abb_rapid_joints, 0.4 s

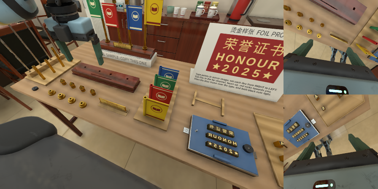R joints 152 80 -99 128 -73 103 68, 367 -366 182, 1 0 -100, -32 -95 0, 110. L joints 152 65 -97 109 -71 105 -123, 450 350 233, 0 0 -100, 20 -98 0, 110. Torso joints 341. Base. Head 23 49. Camera 208 30 438, 61 26 -75, 39 -92 0
T_ROB_R: MoveAbsJ [151.8,80.1,-98.6,128.4,-73.1,103.0,68.3], vmax, fine, tool0;
T_ROB_R: g_MoveTo 110.0;
T_ROB_L: MoveAbsJ [151.9,64.7,-97.5,108.8,-71.3,104.7,-122.8], vmax, fine, tool0;
T_ROB_L: g_MoveTo 110.0;
Set_torso [340.6];
Set_base [0.0,0.0,0.0];
Set_head [22.8,48.6];

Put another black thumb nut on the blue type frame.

T_ROB_R: MoveAbsJ [151.8,80.0,-98.6,128.5,-73.1,103.0,68.4], vmax, fine, tool0;
T_ROB_L: MoveAbsJ [150.5,70.5,-97.7,109.3,-74.5,105.3,-123.5], vmax, fine, tool0;
T_ROB_L: g_MoveTo 70.0;
